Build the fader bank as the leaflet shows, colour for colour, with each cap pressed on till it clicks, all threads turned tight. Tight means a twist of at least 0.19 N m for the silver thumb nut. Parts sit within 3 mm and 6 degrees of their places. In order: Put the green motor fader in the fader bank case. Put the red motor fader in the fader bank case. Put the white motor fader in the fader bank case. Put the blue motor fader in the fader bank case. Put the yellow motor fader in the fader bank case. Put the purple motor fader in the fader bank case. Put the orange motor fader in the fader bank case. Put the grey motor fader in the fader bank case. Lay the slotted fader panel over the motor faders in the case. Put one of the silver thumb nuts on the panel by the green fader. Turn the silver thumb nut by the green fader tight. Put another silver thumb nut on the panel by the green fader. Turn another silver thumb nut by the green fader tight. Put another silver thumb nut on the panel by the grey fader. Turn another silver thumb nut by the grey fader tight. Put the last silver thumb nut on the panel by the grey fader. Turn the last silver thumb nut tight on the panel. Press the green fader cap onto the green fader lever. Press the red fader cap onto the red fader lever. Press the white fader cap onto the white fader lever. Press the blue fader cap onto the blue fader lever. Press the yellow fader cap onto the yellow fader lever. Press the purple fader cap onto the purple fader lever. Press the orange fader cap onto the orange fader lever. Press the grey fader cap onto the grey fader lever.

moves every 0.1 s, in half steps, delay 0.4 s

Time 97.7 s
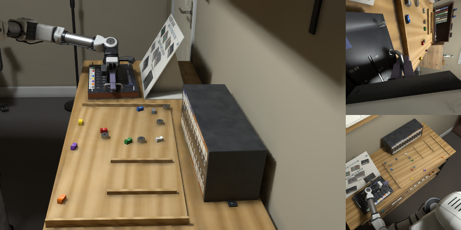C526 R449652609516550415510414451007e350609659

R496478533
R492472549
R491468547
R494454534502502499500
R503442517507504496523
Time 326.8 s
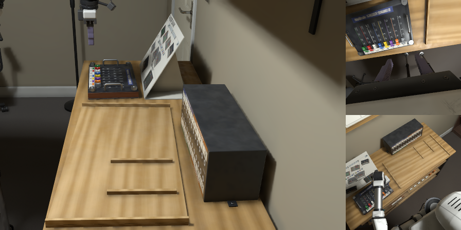C526 R422606622500600500518500402060e336554655

hold
hold
hold
hold
hold
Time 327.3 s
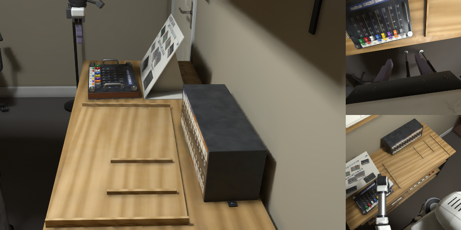C526 R416606621500600500518500402060e332554655

hold
hold
hold
hold
hold
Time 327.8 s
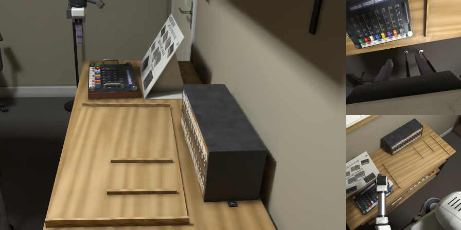C526 R416606621500600500518500402060e332554655

hold
hold
hold
hold
hold
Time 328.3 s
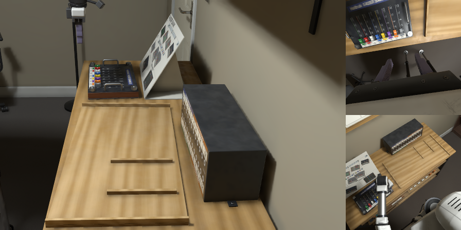C526 R416606621500600500518500402060e332554655

done
